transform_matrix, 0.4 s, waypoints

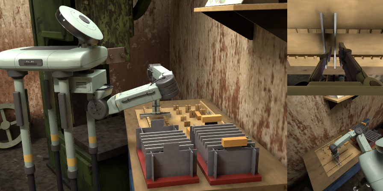R 443 320 70, 0 0 -100, 32 -95 0, 21. Base. Camera 775 -1408 630, -22 94 -26, 98 22 -3
matrix: 0.947 0.322 -0.003 0.443 0.322 -0.947 -0.002 0.320 -0.003 0.001 -1.000 0.070; gripper: 0.021
base: 0.000 0.000 0.000

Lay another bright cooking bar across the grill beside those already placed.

matrix: 0.949 0.316 -0.003 0.442 0.316 -0.949 -0.004 0.320 -0.004 0.003 -1.000 0.043
